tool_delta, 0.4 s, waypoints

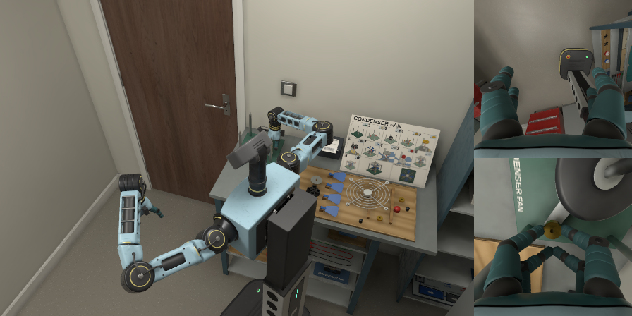R 150 1392 1551, -4 100 -5, 22 6 97, 20, tips 19 -19 131, 19 18 131, -19 6 127, -19 -6 127. L -388 1143 867, 0 100 0, 64 0 77, 112, tips 19 66 131, 19 -66 131, -19 -66 131, -19 66 131. Base. Camera 1457, -2 69 73, 100 4 0

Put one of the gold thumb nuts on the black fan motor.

R500501512500500500484t500511496i498480492m500494497r500506497 L500500500r500500500 B500500500
